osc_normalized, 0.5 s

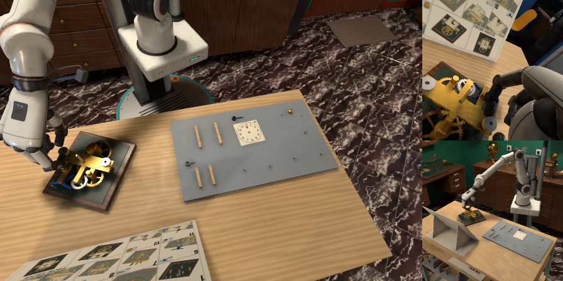R 422 -467 67, 2 0 -100, 67 -74 1, 5, tips 8 46 154, 39 82 156, 9 64 102, -14 59 91, -31 58 81. Base. Camera 870 -300 661, -38 30 -87, 55 83 5

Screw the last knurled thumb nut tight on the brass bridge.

[0.000, 0.000, 0.000, 0.000, 0.000, 0.000, 1.00, 0.043, 0.028, -0.005, -0.035, -0.028, -0.008, 0.000, 0.000, 0.000, 0.000, 0.000, 0.000, 0.000, 0.000, 0.000, 0.000, 0.000, 0.000]
